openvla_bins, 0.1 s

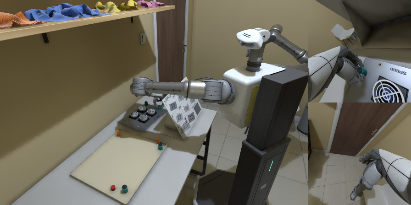R 803 -368 1504, 5 87 49, -46 -42 79, 104, tips 9 -10 133, 25 112 135, 7 113 135, -11 113 131. L 42 32 1523, 5 87 49, -95 20 -26, 22, tips 15 -31 134, 25 -69 135, 7 -69 135, -11 -43 71. Base. Camera 819, -5 -87 -49

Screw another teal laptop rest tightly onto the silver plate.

128 128 128 128 128 128 255 128 128 128 128 128 128 128 128 128 128 128 128 128 128 128 128 134 131 16 129 121 126 127 131 128 127 131 127 128 127 126 128 128 128
